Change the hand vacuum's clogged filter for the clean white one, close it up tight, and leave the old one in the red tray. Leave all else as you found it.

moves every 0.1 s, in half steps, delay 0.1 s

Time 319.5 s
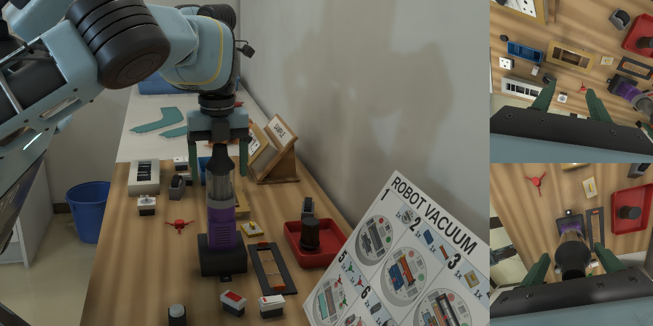C522 R487593465500600500598500519084e461518395 L483580534500600500524500403057e424549577

R499400497
R495398488500498500500
R488406471500492500500
R477436440500482500500e493476437
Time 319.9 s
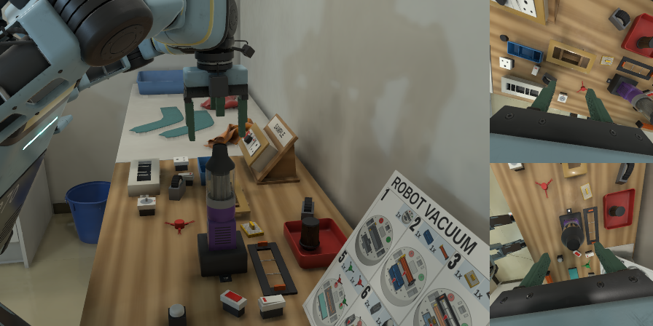C522 R486570463500600501598499521084e457510393 L483580534500600500524500403057e424549577

R467466418497474501500e509500406
R473484426499476502500e514516414
R481492448500484500500e507512439
R489498474498492499500
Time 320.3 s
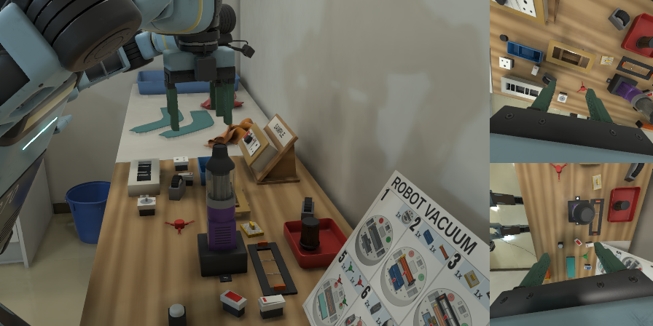C522 R481562449500600501593500536084e457509376 L483580533500600500524500403057e424549577

R496500492
hold
hold
hold
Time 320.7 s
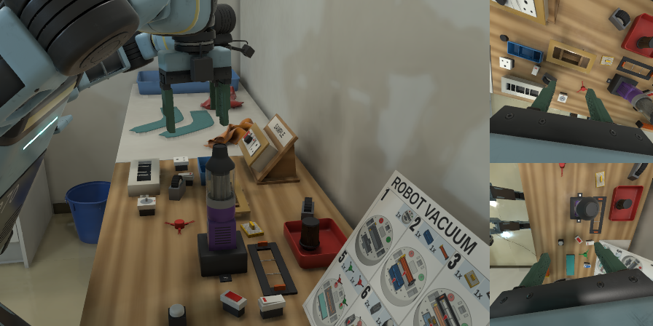C522 R479562445501600500592499539084e457509372 L483580534500600500524500403057e424549577

hold
hold
hold
hold
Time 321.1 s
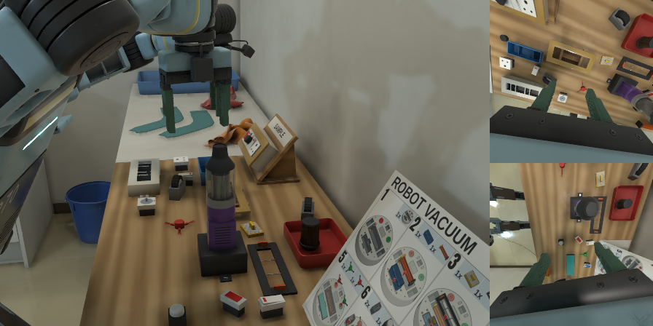C522 R479562445501600500592500539084e457509372 L483580534500600500524500403057e424549577

hold
hold
hold
hold
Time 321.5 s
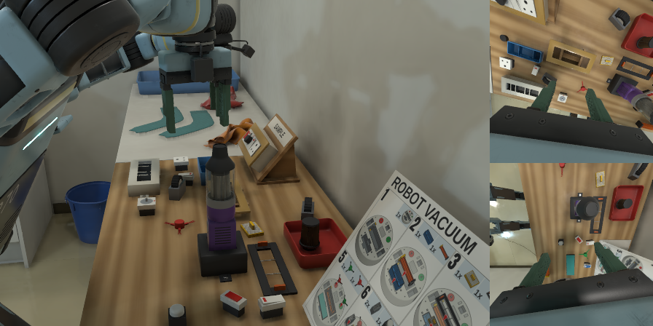C522 R479562445501600500592500539084e457509372 L483580534500600500524500403057e424549577

done
